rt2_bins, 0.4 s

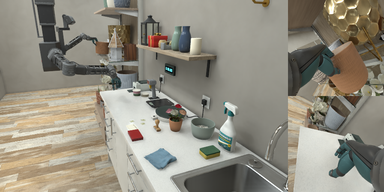R 534 -392 1022, 0 -1 -100, 63 77 -1, 56, tips 15 11 125, 21 82 125, 4 82 125, -12 83 121. L 543 698 1349, 46 22 -86, -77 -38 -51, 5, tips 13 -30 125, 21 -50 123, 3 -49 125, -12 -58 121. Base. Camera 135 -2194 1571, 34 88 -33, 93 -36 0

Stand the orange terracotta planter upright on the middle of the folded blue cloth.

0 128 128 128 128 128 128 106 128 128 128 128 128 128 128 128 128 128 128 128 78 115 134 129 127 83 255 128 128 127 128 127 129 128 127 128 128 129 127 128 128 128
